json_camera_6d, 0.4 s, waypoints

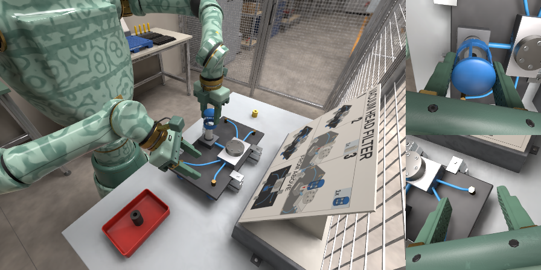R -19 77 488, 69 54 48, -1 67 -74, 60. L 26 -60 636, 0 73 68, 73 46 -51, 46. Camera 568, 1 -73 -68
{"right": {"position": [-0.019, 0.077, 0.488], "rotation": [0.720, -0.511, -0.470, -0.007, 0.672, -0.741], "gripper": 0.060}, "left": {"position": [0.026, -0.060, 0.636], "rotation": [0.688, -0.495, 0.531, 0.726, 0.465, -0.508], "gripper": 0.046}}

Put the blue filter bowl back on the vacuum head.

{"right": {"position": [-0.019, 0.076, 0.489], "rotation": [0.719, -0.512, -0.470, -0.007, 0.671, -0.742], "gripper": 0.060}, "left": {"position": [0.023, -0.055, 0.636], "rotation": [0.687, -0.494, 0.533, 0.727, 0.463, -0.508], "gripper": 0.034}}
